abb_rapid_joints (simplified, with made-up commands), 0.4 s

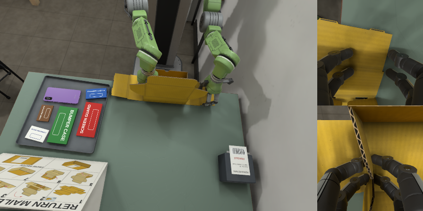R joints -15 -4 71 35 46 -128 -31, 528 -74 20, 0 0 -100, -5 100 0, 0, tips 18 -6 146, 18 8 146, -18 6 146, -18 -8 146. L joints 4 -5 54 62 132 131 -40, 548 226 22, 13 1 -99, 97 20 13, 55, tips 18 36 147, 18 -35 146, -18 -36 147, -18 36 147. Torso joints 675. Base. Camera 976 -60 808, -41 6 -91, -7 99 10
T_ROB_R: MoveAbsJ [-15.5,-3.6,70.8,35.1,45.9,-128.2,-31.3], v10, fine, tool0;
T_ROB_R: g_MoveTo 0.0;
T_ROB_R: Set_thumb [18.0,-5.7,146.3];
T_ROB_R: Set_index [18.4,8.1,146.4];
T_ROB_R: Set_middle [-18.4,6.5,145.9];
T_ROB_R: Set_ring [-18.4,-7.8,146.4];
T_ROB_L: MoveAbsJ [3.5,-4.6,54.4,61.8,132.3,131.1,-39.6], v10, fine, tool0;
T_ROB_L: g_MoveTo 55.2;
T_ROB_L: Set_thumb [18.2,35.8,146.7];
T_ROB_L: Set_index [18.4,-35.5,146.3];
T_ROB_L: Set_middle [-18.4,-36.2,146.8];
T_ROB_L: Set_ring [-18.4,35.8,146.8];
Set_torso [675.0];
Set_base [0.0,0.0,0.0];

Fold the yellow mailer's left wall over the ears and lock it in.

T_ROB_R: MoveAbsJ [-16.5,-2.3,68.3,34.7,44.6,-125.8,-31.8], v30, fine, tool0;
T_ROB_R: Set_thumb [18.6,4.4,141.7];
T_ROB_R: Set_index [18.4,-7.7,139.2];
T_ROB_R: Set_middle [-18.4,-6.9,139.6];
T_ROB_R: Set_ring [-18.4,6.7,139.8];
T_ROB_L: MoveAbsJ [3.7,-4.8,52.9,62.7,134.1,129.0,-38.1], v20, fine, tool0;
T_ROB_L: g_MoveTo 57.2;
T_ROB_L: Set_thumb [18.2,35.7,146.7];
T_ROB_L: Set_index [18.4,-36.7,147.8];
T_ROB_L: Set_middle [-18.4,-35.5,146.7];
T_ROB_L: Set_ring [-18.4,36.1,146.8];
Set_base [0.0,-0.1,0.0];
